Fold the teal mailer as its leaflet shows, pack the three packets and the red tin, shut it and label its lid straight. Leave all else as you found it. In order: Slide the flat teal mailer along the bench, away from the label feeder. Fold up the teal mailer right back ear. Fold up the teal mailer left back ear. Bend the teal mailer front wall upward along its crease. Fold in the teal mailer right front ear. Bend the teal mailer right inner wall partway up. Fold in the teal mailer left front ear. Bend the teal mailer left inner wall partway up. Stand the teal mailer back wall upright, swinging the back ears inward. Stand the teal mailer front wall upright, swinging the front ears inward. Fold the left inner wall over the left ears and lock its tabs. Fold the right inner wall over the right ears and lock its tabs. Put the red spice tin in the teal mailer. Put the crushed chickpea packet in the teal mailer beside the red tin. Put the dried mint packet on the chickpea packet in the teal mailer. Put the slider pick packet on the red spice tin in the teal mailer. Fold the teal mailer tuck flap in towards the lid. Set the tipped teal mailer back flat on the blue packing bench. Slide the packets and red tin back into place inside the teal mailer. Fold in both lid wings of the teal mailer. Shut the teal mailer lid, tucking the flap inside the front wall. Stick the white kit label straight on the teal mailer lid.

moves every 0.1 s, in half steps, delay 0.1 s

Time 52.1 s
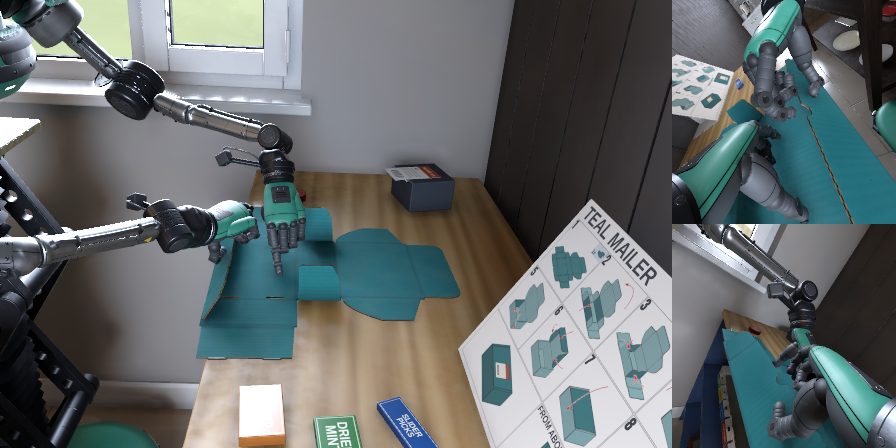C525 R463630501515586549553451569027t516517606i516576607m506543574r490540566l478539560e390583398 L479642512501600501478500598073t514512623i515392623m506456574r490460566l479461560e402579568

Li502504502
hold
Lt505496502
Li501505502
hold
R499498483498498499500
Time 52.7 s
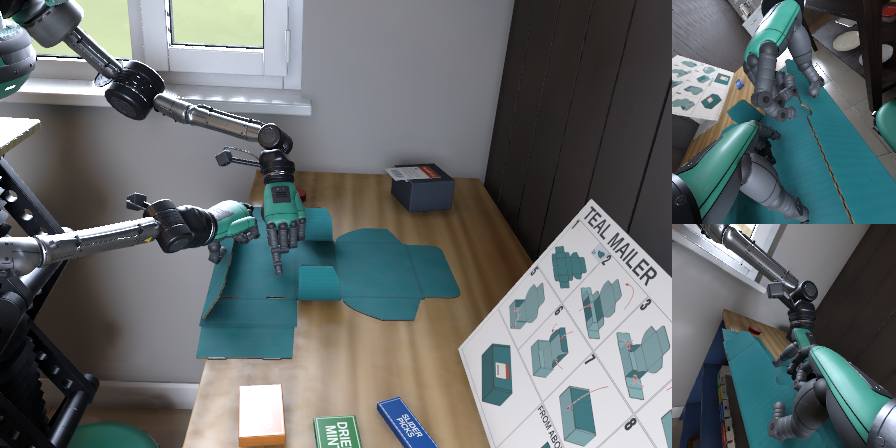C525 R463630501515586549553451569027t516517606i516576607m506543574r490540566l478539560e390583398 L480642512501600500478500598072t514512623i516393623m506456574r490460566l479461560e402579568

R489494455498492501500t497500499
R477498426495490503500t497500500 Li501505501
R464508407494494505500
R460516400494498506500 Lt505496501
R468522400496498507500t499500500
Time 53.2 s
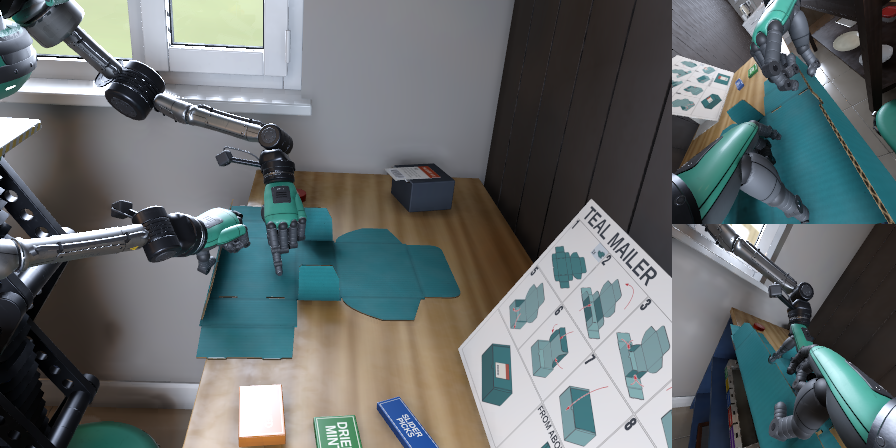C525 R458629488512588547551454573027t515518606i516576607m506543574r490540566l478539560e387577387 L480642512501600500478500598072t515513623i516394623m506456574r490460566l479461560e402579568

R481524413495498511500 Lt505495502
R491522434488498519500t501500500 Li501506502
R506512460485496523500 Li501508503
R530498484490492514500t502500500 Li501510503
R546486506496486505500 Li501511503
